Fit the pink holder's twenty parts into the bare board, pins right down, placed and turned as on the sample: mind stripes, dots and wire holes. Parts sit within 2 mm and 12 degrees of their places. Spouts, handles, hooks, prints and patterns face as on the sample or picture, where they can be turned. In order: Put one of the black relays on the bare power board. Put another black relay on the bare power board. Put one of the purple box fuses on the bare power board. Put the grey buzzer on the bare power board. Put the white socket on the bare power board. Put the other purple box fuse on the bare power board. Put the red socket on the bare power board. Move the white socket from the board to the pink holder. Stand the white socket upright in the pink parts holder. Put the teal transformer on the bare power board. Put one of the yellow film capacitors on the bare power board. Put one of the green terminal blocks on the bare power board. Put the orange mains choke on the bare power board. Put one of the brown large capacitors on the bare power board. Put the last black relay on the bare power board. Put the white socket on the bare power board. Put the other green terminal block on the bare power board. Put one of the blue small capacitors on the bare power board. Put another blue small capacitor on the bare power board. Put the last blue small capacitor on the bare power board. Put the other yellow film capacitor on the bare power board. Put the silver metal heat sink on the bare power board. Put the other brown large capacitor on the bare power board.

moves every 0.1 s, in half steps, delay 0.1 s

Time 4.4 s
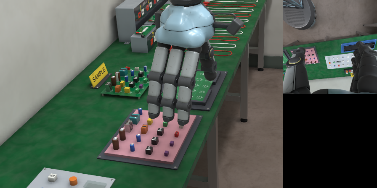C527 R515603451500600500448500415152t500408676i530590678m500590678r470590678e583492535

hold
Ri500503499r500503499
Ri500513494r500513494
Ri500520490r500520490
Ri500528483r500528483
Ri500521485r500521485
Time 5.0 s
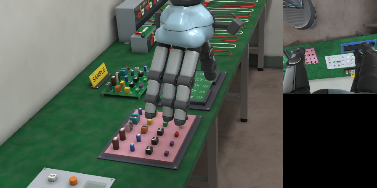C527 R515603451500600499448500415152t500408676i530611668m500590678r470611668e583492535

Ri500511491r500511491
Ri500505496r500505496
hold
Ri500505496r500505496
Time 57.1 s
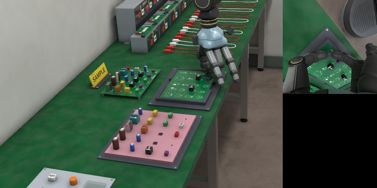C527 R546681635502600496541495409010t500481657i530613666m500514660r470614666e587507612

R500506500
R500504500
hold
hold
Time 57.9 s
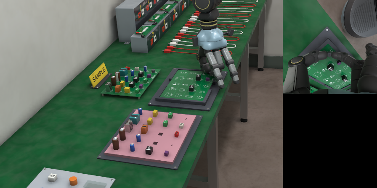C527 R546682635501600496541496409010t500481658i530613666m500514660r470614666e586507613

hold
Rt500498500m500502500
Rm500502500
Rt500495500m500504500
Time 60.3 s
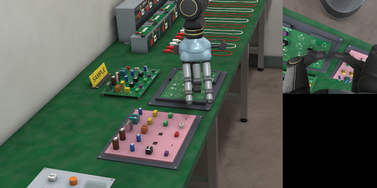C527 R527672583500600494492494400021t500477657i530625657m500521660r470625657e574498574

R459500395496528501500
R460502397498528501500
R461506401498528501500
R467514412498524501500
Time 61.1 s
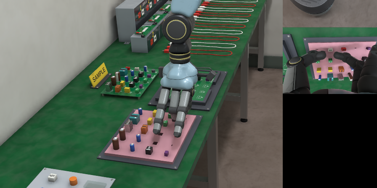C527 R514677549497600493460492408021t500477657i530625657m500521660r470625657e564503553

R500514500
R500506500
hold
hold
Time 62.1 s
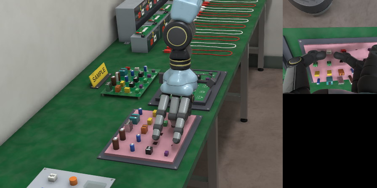C527 R513680548496600492460491409021t500477657i530625657m500521660r470625657e562504554

R500514500
R500514500
R500510500
hold
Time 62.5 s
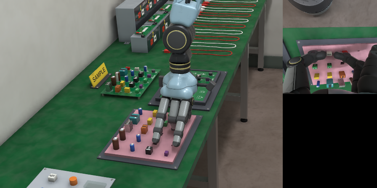C527 R513683549496600492460492409021t500477657i530625657m500521660r470625657e559506555

hold
hold
hold
Rt500503500m500497500
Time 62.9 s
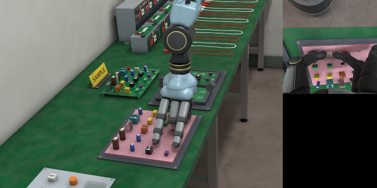C527 R513683549496600492460491409021t500477657i530625657m500521660r470625657e559506555

Rt500505500m500495500
hold
Rt500504500m500495500
Rt500498500m500499500
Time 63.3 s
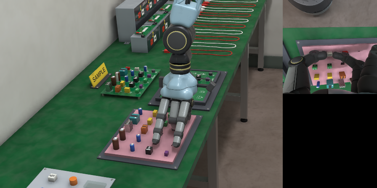C527 R513683549496600492460491409013t500481658i530625657m500517660r470625657e559506555

Rt500499500i500498502m500498499r500497502
Ri500496503r500495504
Rt500502499i500495504m500497499r500493506
Rm500498499r500494505
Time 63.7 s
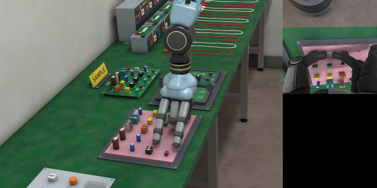C527 R513683549496600492460491409013t500480658i530620661m500516660r470620661e559506555

Ri500494505r500494505
Ri500494505
R500498500r500497502
R500494500i500498501
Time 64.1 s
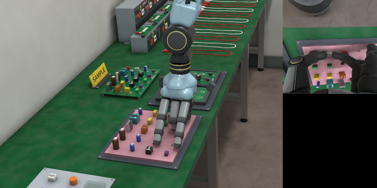C527 R513683549496600492460491409013t500480657i530615665m500516660r470614666e559506555

R500486500
R500474500
R502462506500498500500i500499500
R504456513499494498500
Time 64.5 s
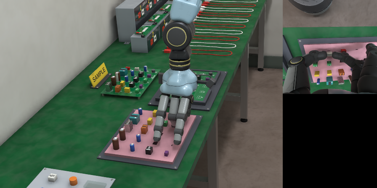C527 R513678549496600492461491409013t500480657i530614666m500516660r470613666e563503555

R506460530499486498500e533476512
R509470554500474500500
R515482577500464500500
R518490593500456500500
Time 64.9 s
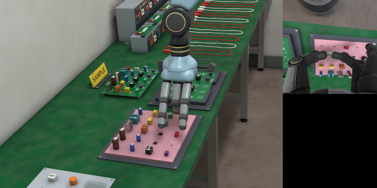C527 R515671559498600492477491403013t500480657i530613666m500516660r470613666e570499562

R520498599499452498500
R520500605501450497500
R520500611502448499500
R520500611500446500500e517508570
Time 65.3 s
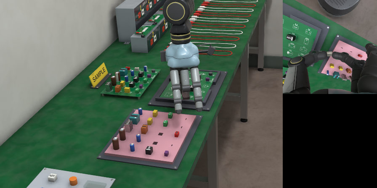C527 R519671581501600492513492401013t500480657i530613666m500516660r470613666e573500578

R523500610500446500500
R522500611502448499500
R522500611502448499500
R520500611502448499500
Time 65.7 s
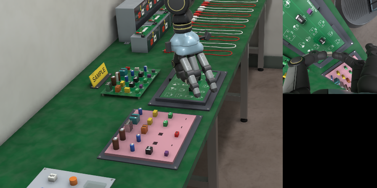C527 R524671604504600493550492414013t500480657i530613666m500516660r470613666e578502593

R519500610500448500500
R521500609500448500500
R521502603502450499500e522516554
R517506585502458499500e514516542
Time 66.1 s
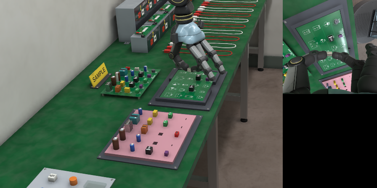C527 R528671627507600495579492439013t500480657i530613666m500516660r470613666e584506607

R512510568502468499500
R510514558502474499500e517520547
R509522547502478499500e521526556
R507530535501482502500e518530555
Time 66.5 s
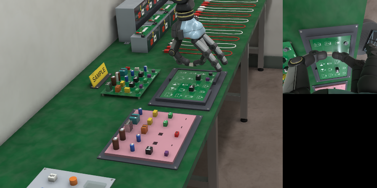C527 R530673639508600497589491455013t500480657i530613666m500516660r470613666e586509614

R502532518501490502500e507526542
R500526506e501520527
R500518500e499514517
R502510499e504510511
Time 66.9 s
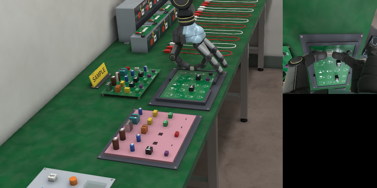C527 R530679643507600497592492461013t500480657i530613666m500516660r470613666e588515624

R502504499e502506508
hold
hold
hold
hold
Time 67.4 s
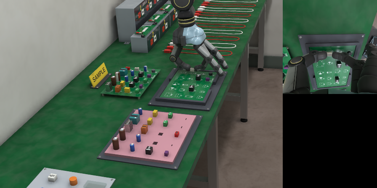C527 R531680643507600498592492461013t500480657i530613666m500516660r470613666e589515625

hold
R499502498
Re508508512
R499502498
R500502500498502501500e513510519
R500504500e513510519
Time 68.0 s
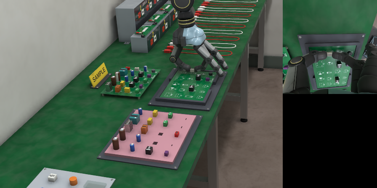C527 R530681642507600497591492460013t500480657i530613666m500516660r470613666e590517628

R500506500e510510518
R500506500e508510516
R500500500e500500500
hold
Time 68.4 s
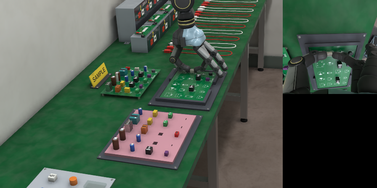C527 R530681642507600497591492460012t500480657i530613666m500516660r470613666e592518630

hold
hold
hold
hold
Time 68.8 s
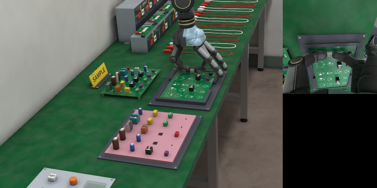C527 R531681643507600497591492460013t500480657i530613666m500516660r470613666e592518630

hold
hold
Re507504508
R500502500e511508513
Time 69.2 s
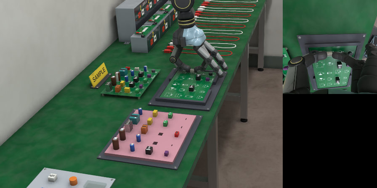C527 R530681642507600497591492460013t500480657i530613666m500516660r470613666e592518630

R500504500e509510516
R500500500e500500500
hold
hold
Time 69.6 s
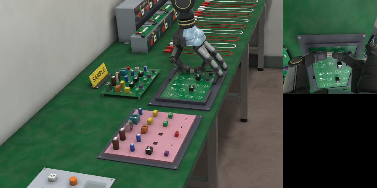C527 R530681643507600497591492460012t500480657i530613666m500516660r470613666e593519632

hold
hold
hold
hold
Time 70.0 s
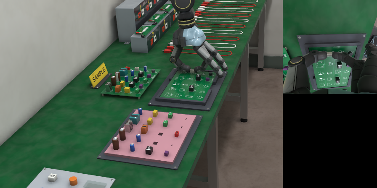C527 R530681642507600497591492460012t500480657i530613666m500516660r470613666e593518631

hold
R500498500e509502508
R500498500497500503500e528510527
R500498500490500508500e552522548
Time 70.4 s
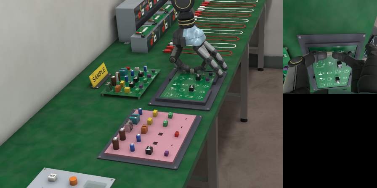C527 R530681642506600496591492460013t500480657i530613666m500516660r470613666e595519633

R500502500488500508500e552526550
R502504499e535522535
R499506498e518516522
R499508498e509514516
